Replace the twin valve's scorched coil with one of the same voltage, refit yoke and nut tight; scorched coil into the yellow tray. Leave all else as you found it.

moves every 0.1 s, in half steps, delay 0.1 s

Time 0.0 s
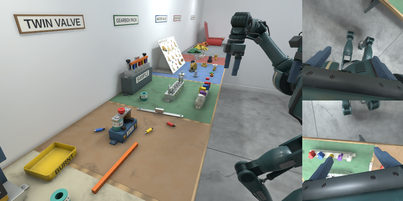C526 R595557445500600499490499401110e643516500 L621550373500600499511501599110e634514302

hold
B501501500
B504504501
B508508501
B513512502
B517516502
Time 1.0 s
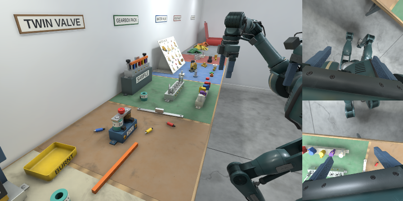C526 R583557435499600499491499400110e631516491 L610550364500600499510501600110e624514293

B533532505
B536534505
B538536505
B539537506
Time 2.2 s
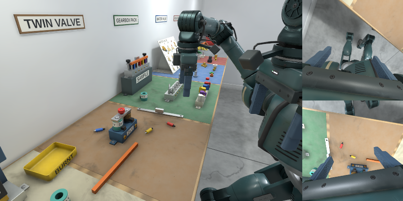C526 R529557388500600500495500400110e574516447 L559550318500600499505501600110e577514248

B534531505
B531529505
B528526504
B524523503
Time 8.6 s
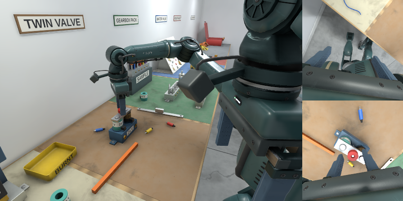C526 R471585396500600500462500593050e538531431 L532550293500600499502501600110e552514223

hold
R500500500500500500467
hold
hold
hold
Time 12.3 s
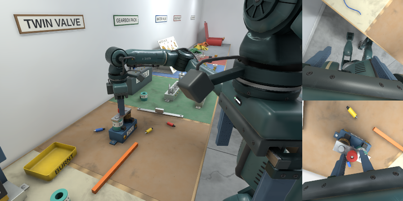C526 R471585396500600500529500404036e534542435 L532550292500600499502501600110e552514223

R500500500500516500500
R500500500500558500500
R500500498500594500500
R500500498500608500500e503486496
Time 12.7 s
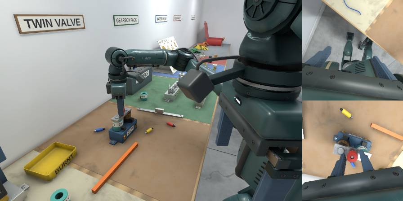C526 R471585396500600500501500400036e534542435 L532550293500600499502501600110e552514223

R500500500500610500500
R500498500502612500500
R500500500502610500500
R500500500502610502500e507486497
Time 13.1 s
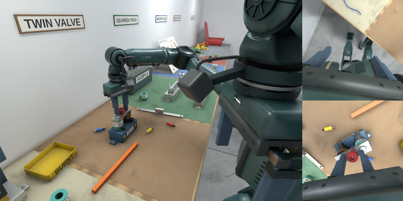C526 R471585396501600500428501430036e535540434 L532550293500600499502501600110e552514223

R500500500500610502500
R500500500500610502500
R500500500500610500500e505486495
R500500500500612500500
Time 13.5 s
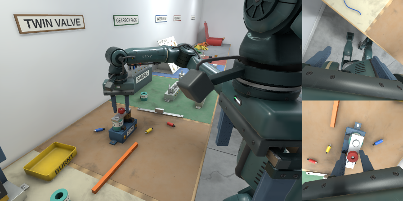C526 R471585396500600500400500503036e536538433 L532550293500600499502501600110e552514223

R500498500502612502500
R500500500502610502500e505484495
R500500500500610500500
R500500500500610500500
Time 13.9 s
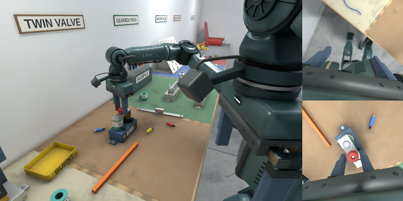C526 R471585396500600500434500575036e537534432 L532550293500600499502501600110e552514223

R500500500500610502500e506482493
R500500500502610502500e505488497
R500498500500612500500
R500502502500612500500
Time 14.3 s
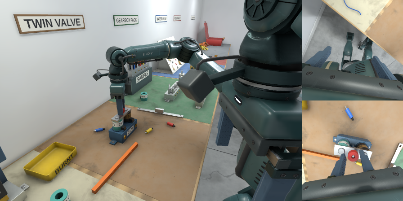C526 R471584396500600500509500600036e538531431 L532550292500600499502501600110e552514223

R500500502500610500500e500506502
R500500500502610500500
R500500500502610500500
R500498498502610502500e500500502
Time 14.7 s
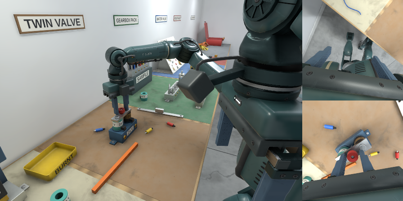C526 R471585396500600500579500561036e537531431 L532550293500600499502501600110e552514223

R500500498500610502500
R500502502500610500500
R500500500500612500500e500502500
R500500500500612502500
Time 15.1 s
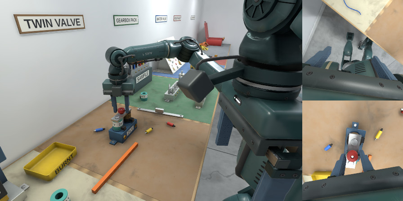C526 R471584396500600500597500475036e537531431 L532550292500600499502501600110e552514223

R500500500500594500481
R500498500500556500500
R500500500500522500500
hold
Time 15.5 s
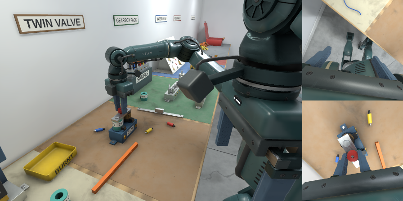C526 R471585396500600500576500435027e538530430 L532550293500600499502501600110e552514223

hold
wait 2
R502500498500454500500
R502500498500408500500
R502500498500388498500
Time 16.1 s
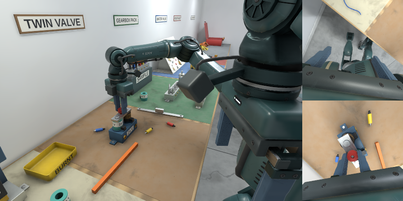C526 R471585396500600500583500444026e538531431 L532550293500600499502501600110e552514223

R502500500500388498500
R500500500500386498500
R500500498500386498500e497510504
R500500498500388498500
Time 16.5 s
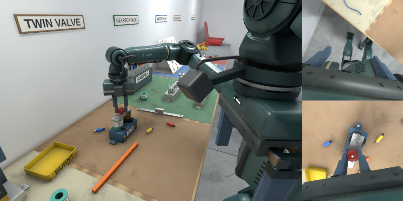C526 R471584396499600500598500522026e537535432 L532550293500600499502501600110e552514223

R500500498500388498500
R500500498500388498500
R500500498500388498500
R500500498500388498500e494508499
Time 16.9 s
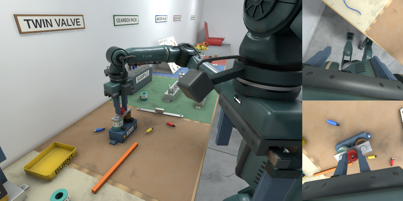C526 R471584396499600500541500591026e536538434 L532550293500600499502501600110e552514223

R500500498500386498500
R500500498500386498500
R498500498500388498500
R499500496500388498500
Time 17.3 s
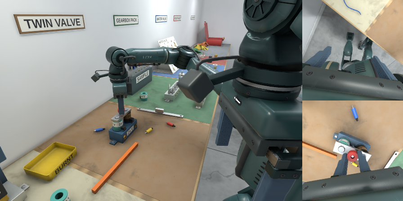C526 R471584397499600500470500595026e535540434 L532550293500600499502501600110e552514223

R499500496498388498500e496506499
R501500496498388498500
R501500496498388498500
R501500496498388498500
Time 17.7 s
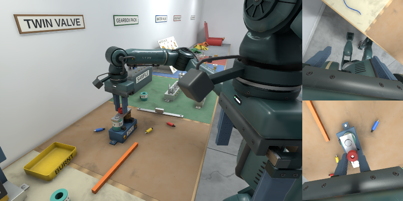C526 R471584397500600501410499543026e535542435 L532550293500600499502501600110e552514223

R501500496498386498500
R501500496498386498500e496506499
R501500494499388496500
R501500494499388496500
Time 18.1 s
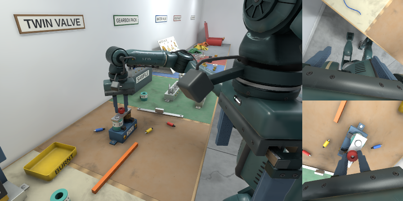C526 R471584397499600500407499463026e534544435 L532550293500600499502501600110e552514223

R501500494498388498500
R501500496500388498500
R501500496500386498500e495504497
R503500496500388498500
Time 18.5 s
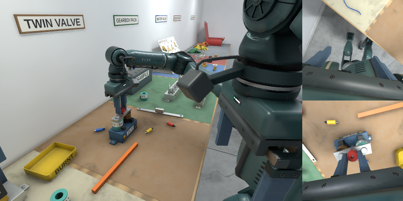C526 R471584397499600500464500407026e533547435 L532550293500600499502501600110e552514223

R503500496500396498500
R503500496500432498500
hold
R503500496500496498500
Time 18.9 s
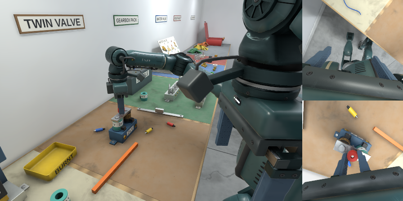C526 R471584397499600500532500405026e533548436 L532550293500600499502501600110e552514223

hold
R500500500500500500500
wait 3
R500500500500500500510
hold
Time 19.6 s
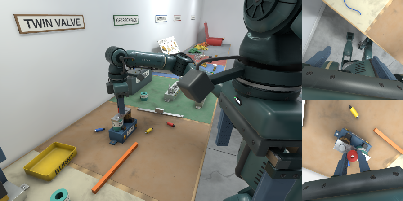C526 R471584397499600500534500406026e533548436 L532550293500600499502501600110e552514223

hold
hold
R500500500500504500500
R500500498500538498500
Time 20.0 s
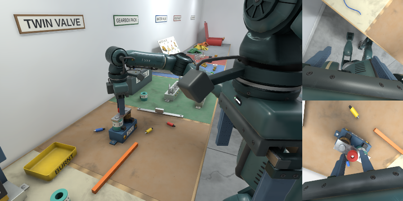C526 R471584397499600500534500406036e533548436 L532550293500600499502501600110e552514223

R503500496500580498500
R501500496500604500500
R500500500502612502500
R500500500502614500500e504488499
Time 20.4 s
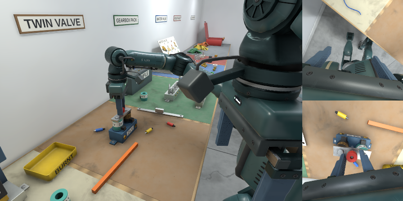C526 R471584396500600500486500401036e532547435 L532550292500600499502501600110e552514223

R500500500500612500500
R500500500500612502500
R500502502500612502500
R500500500500612500500e504488499
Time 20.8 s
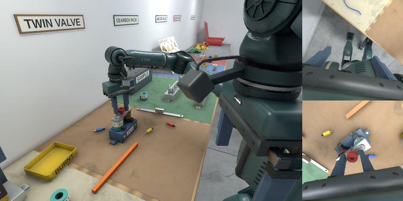C526 R471584396500600500418500443036e533546435 L532550292500600499502501600110e552514223

R500500500500612500500
R500498500502612500500
R500500500502612500500
R500500500500612502500e506486499
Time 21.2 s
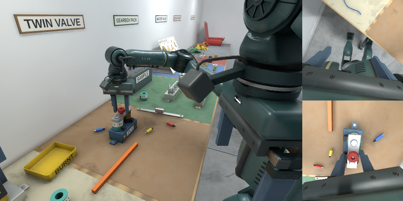C526 R471584396500600500402500522036e534544435 L532550292500600499502501600110e552514223

R500500500500612502500
R502500500500612500500
R500500500502612500500
R500500500502612500500
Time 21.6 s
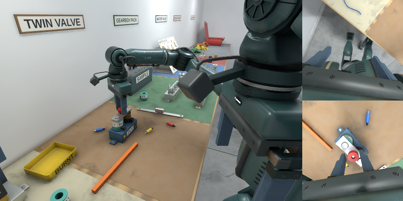C526 R471584396500600500450500587036e535541434 L532550293500600499502501600110e552514223

R500500500500612502500e505484497
R500500500500612502500
R500500500502612500500
R500500500502612500500
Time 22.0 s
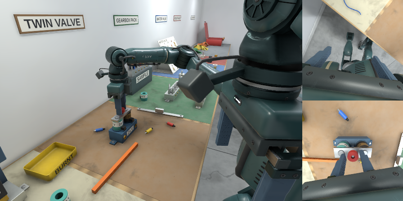C526 R471584396500600500529500596036e536539434 L532550293500600499502501600110e552514223

R500500500500612502500
R500500500500612502500e505484495
R500500502500612500500
R500498500500612500500
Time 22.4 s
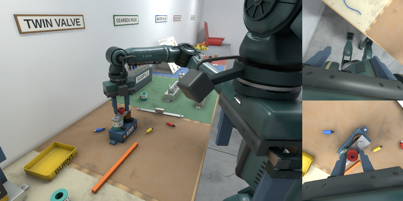C526 R471584396500600500590500543036e536536433 L532550293500600499502501600110e552514223

R500500500500612500500
R500500500502612500500e504482491
R500500500502610500481
R500498500500578502500
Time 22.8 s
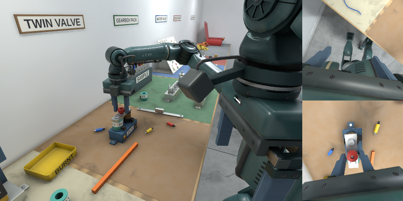C526 R471584396500600500593500463036e537533432 L532550293500600499502501600110e552514223

R500500500500536500500
hold
R502500500500502500500
hold
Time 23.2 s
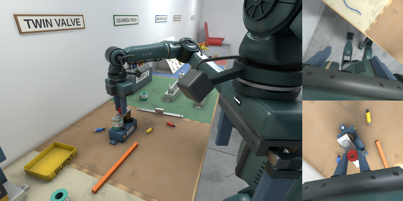C526 R471584396500600500573500432027e537532431 L532550293500600499502501600110e552514223

hold
R502500500500452498500
R502500500500406498500
R502500500498388498500
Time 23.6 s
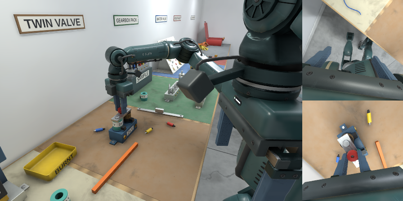C526 R471584396500600500581500441027e537532431 L532550292500600499502501600110e552514223

R502500500498388498500e497512505
R502500500500388498500
R502500500500388498500
R500500500500388498500
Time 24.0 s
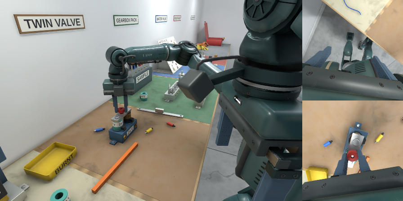C526 R471584396499600500598501520026e537535433 L532550292500600499502501600110e552514223

R500500500500386498500
R500500500500386498500e494506499
R500500500500388498500
R498500498500388498500
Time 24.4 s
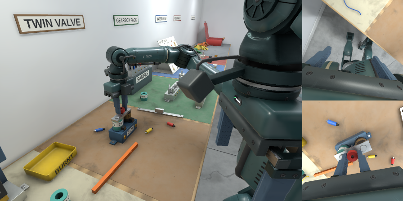C526 R471584396499600500551501586026e536538434 L532550293500600499502501600110e552514223

R498500498500386498500
R498500498500388498500
R498500498500386500500
R499500496498386500500e498506502
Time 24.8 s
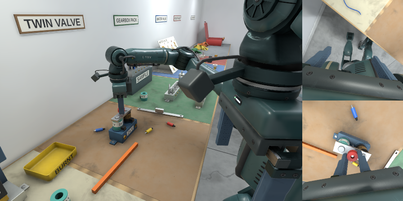C526 R472584397500600500472500596026e535541434 L532550293500600499502501600110e552514223

R499500496498388500500
R499500496498388500500
R499500496498386498500
R499500494498386498500
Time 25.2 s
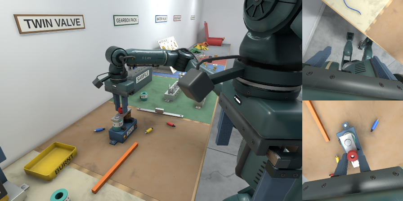C526 R471584397500600500410499544026e534543435 L532550293500600499502501600110e552514223

R501500494498386498500e498506500
R501500494498386498500
R501500494498386498500
R501500494499386496500
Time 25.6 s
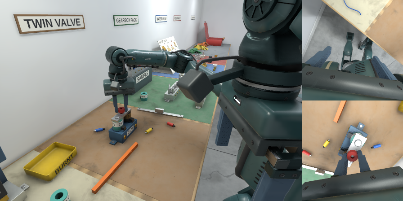C526 R471584397499600501407499464026e534545435 L532550293500600499502501600110e552514223

R503500495499386496500
R503500495498386498500e495502497
R503500495500386498500
R503500495500386498500
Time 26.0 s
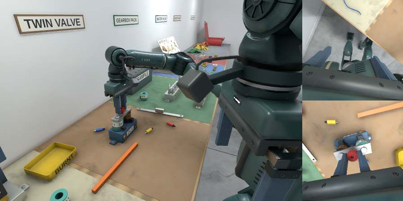C526 R471584397499600500464500407026e533547435 L532550293500600499502501600110e552514223

R503500495500394498500
R503500496500432498500
R503500496500474498500
hold
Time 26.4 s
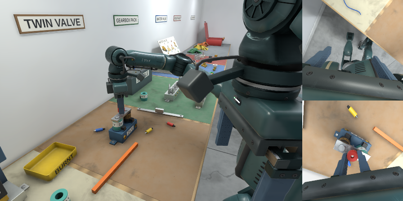C526 R471584397499600500532500405026e532548435 L532550293500600499502501600110e552514223

hold
R500500500500500500500
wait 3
R500500500500500500510
hold
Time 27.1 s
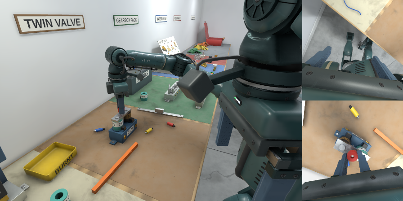C526 R471584397499600500534500406026e532549435 L532550292500600499502501600110e552514223

hold
hold
R502500498500518498500
R502500498500560498500
